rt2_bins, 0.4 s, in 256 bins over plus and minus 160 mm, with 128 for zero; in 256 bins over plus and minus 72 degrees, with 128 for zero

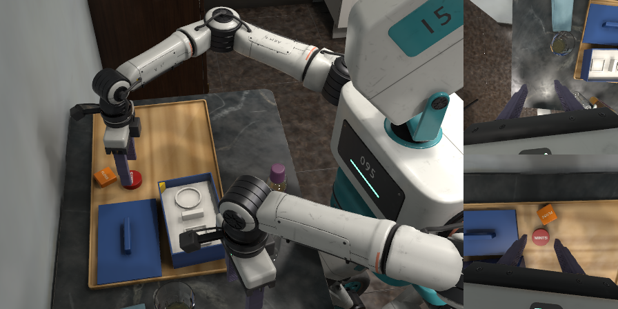R 534 -381 60, 0 0 -100, -40 -92 0, 70. L 440 100 197, 0 0 -100, 0 -100 0, 70. Base. Camera 629 508 1047, -26 -62 -74, -92 38 0

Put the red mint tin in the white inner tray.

0 128 128 102 128 128 128 115 128 128 128 128 128 128 116 128 128 128
